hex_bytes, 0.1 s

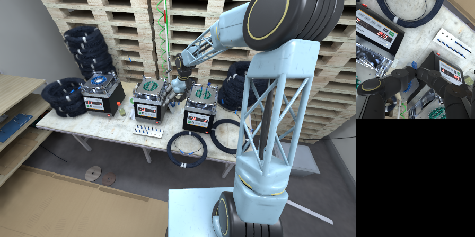R 7 619 691, -11 99 12, -95 -7 -30, 0, tips 0 -12 175, 30 108 170, 0 10 178, -30 95 176. Base. Head -2 50. Camera 989, 0 76 65, 100 0 0

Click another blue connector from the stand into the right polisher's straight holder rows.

79A6EA7CD8007D7809FFF800800800800800800800800800800800800800800800800800
